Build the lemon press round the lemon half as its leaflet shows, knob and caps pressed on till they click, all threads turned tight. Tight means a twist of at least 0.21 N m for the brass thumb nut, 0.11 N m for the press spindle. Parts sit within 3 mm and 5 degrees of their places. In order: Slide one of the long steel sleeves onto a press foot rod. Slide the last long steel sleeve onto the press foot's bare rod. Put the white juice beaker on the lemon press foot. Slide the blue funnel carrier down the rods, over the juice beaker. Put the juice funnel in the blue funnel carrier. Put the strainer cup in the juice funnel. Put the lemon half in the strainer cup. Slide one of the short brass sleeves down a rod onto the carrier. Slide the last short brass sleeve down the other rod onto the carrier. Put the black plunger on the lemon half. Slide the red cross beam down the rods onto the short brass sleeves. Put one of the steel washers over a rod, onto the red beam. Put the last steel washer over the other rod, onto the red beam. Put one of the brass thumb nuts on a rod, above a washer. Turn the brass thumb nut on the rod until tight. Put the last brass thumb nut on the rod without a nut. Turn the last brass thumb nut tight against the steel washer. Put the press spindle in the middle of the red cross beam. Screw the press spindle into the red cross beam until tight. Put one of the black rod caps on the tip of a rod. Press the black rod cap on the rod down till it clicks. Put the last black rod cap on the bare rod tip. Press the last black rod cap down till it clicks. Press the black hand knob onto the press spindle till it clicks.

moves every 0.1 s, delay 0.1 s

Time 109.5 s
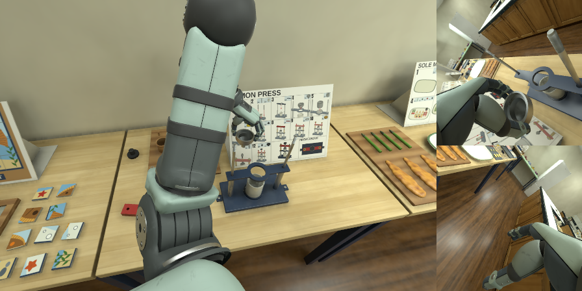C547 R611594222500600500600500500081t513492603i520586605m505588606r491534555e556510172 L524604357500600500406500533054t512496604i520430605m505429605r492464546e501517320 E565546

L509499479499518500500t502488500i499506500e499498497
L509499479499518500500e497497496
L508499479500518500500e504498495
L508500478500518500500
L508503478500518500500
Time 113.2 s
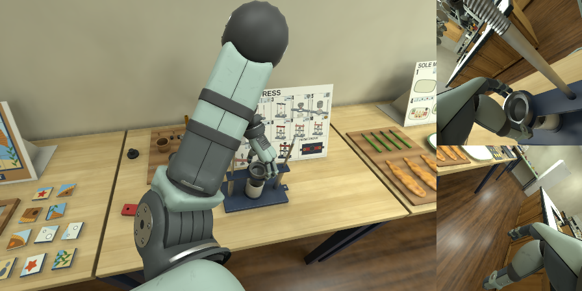C547 R611594222500600500600500500081t513492603i520586605m505588606r491534555e556510172 L532621339502600500436501577072t512504604i520420606m505420605r492465549e511524323 E565546

Lr500501504
L499498499m500499500r500501504
L499492499
L500484500500499500500t501500500i500499500m500498500
L499470505500495500500m500499500
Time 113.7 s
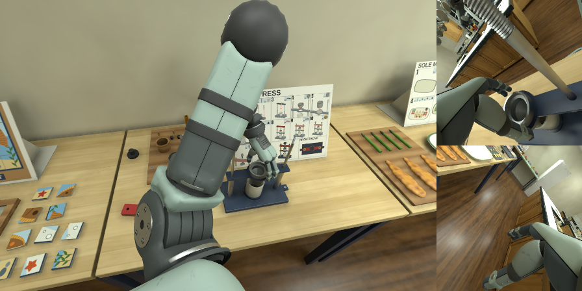C547 R611594222500600500600500500081t513492603i520586605m505588606r491534555e556510172 L532618339502600500436501576074t512504604i520418605m506418605r492466555e510522322 E565546

L499459512500489500500
L498453517500485500500
L498452520500483500500
L497454524500482500500
L496457528500482500500
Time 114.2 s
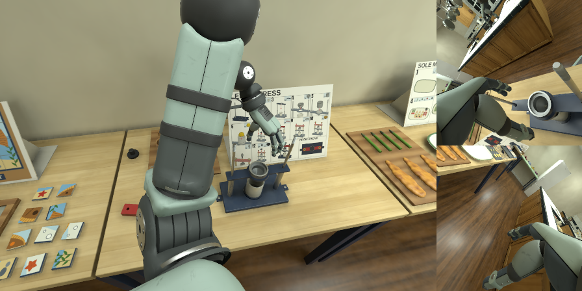C547 R611594222500600500600500500081t513492603i520586605m505588606r491534555e556510172 L531593350502600500417501555075t513504604i520417605m506417605r492466555e494513316 E565546

L494462534500482500500
L492467539500482500500
L490475544500483500500
L488483547500485501500
L486488550500486501500e484523531
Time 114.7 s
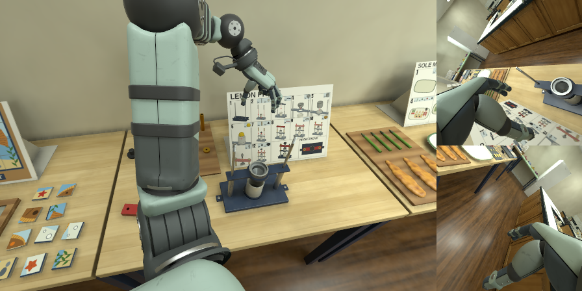C547 R612594222500600500600500500081t513492603i520586605m505588606r491534555e556510172 L527577371501600500404501528075t513504604i520417605m506417605r492466555e480516323 E565546

L486492550500487500500e486529534
L486494550500487500500
L485495550501487500500
L484501549502486500500
L484508548501485500500
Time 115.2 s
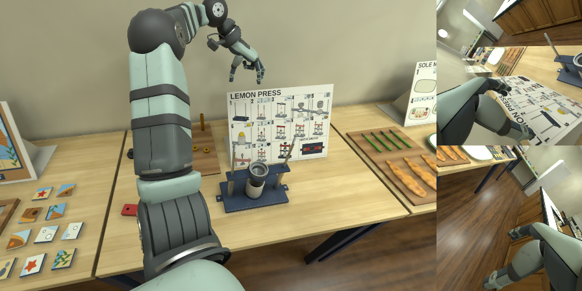C547 R612594222500600500600500500081t513492603i520586605m505588606r491534555e556510171 L519574402501600500400501500075t513504604i520417605m506417605r492466555e472534341 E565546

L483517544501484500500
L483527539501483501500
L484535532501483501500
L485542525502484500500
L486547517502486500500
